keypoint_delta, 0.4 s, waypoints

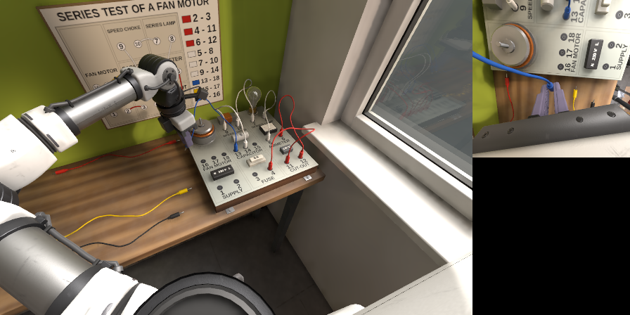R -148 439 469, 9 99 9, 68 1 -74, 11. Base. Camera 567, 0 74 68, 100 0 0

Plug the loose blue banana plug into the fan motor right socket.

R554521452552461579544461604 B500500500
